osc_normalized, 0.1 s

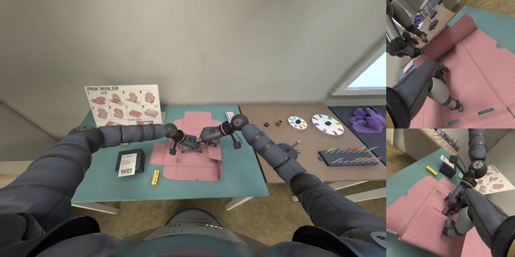R 472 -46 908, 0 17 -99, -2 99 17, 29, tips 16 17 107, 16 77 108, 6 44 74, -10 40 66, -22 39 60. L 485 19 813, 1 -2 -100, -5 100 -2, 70, tips 14 13 122, 14 -100 125, 6 -44 73, -10 -40 65, -22 -39 59. Base. Head 2 52. Camera 123 4 1498, 62 2 -79, 3 -100 0

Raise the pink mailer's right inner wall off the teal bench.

[0.000, -0.072, 0.037, 0.000, 0.000, 0.000, 0.40, 0.000, 0.000, 0.000, 0.000, 0.000, 0.000, 0.000, 0.000, 0.000, 0.000, 0.000, 0.000, 0.000, 0.000, 0.000, 0.000, 0.000, 0.000, 0.000, 0.000, 0.000, -0.40, 0.000, 0.000, 0.000, 0.000, 0.000, 0.000, 0.000, 0.000, 0.000, 0.000, 0.000, 0.000, 0.000, 0.000, 0.000, 0.000, 0.000, 0.000, 0.000, 0.000]
